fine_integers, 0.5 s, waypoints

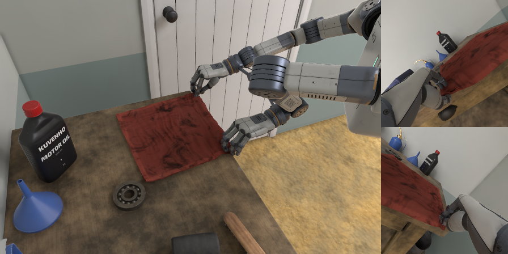R 557 -122 17, 45 26 -86, 73 44 52, 0, tips 13 46 123, 21 49 125, 4 50 124, -13 47 122, -28 49 109. L 392 97 4, 37 33 -87, -72 -49 -49, 23, tips 15 -33 125, 21 -70 125, 4 -71 125, -12 -56 122, -28 -55 109. Camera 346 736 661, 20 -71 -67, -96 -27 0
55702,-12171,1681,13764,24288,6703,0,1295,4577,12320,2136,4915,12530,394,4980,12441,-1263,4712,12204,-2795,4897,10932,39193,9670,410,-23475,12157,-2525,2275,1517,-3314,12464,2089,-7039,12523,384,-7141,12515,-1243,-5611,12193,-2764,-5497,10918

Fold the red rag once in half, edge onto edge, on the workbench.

55730,-12170,1667,13766,24289,6697,0,1843,6893,11162,1934,3395,11813,421,4384,12106,-1262,4704,12204,-2758,4952,10928,39503,9881,461,-23503,12163,-2507,605,1578,-4869,12021,2091,-6411,12368,384,-6746,12420,-1273,-6482,12143,-2836,-6485,10978
